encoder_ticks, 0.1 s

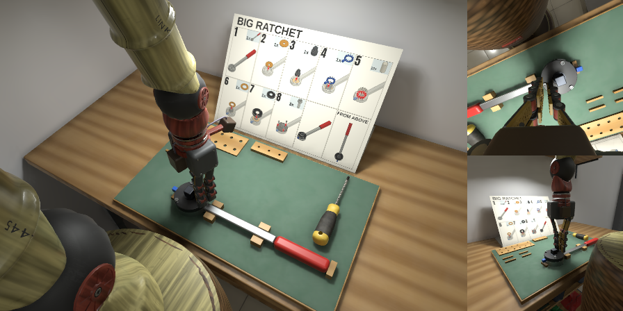R joints -7 -7 41 128 0 18 -149, 328 39 65, -1 0 -100, 40 92 0, 7. Torso joints 258. Camera 18 -244 654, 56 35 -75, 47 -88 -6
1965,1966,2517,3503,2048,2256,347,7,258

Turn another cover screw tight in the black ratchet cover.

1972,1964,2518,3506,2054,2255,687,0,258
